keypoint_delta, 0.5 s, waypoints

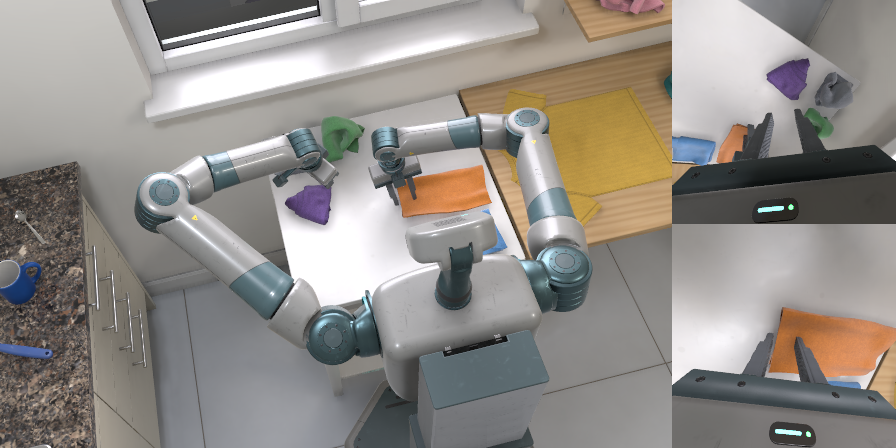R 49 1739 1145, 17 98 4, 96 -18 22, 40. L -164 1556 1095, 8 94 34, -74 -17 64, 40. Base. Camera 2536, -7 85 52, 100 8 0

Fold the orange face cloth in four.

R500503499505499501496501499 L500500500 B500500500
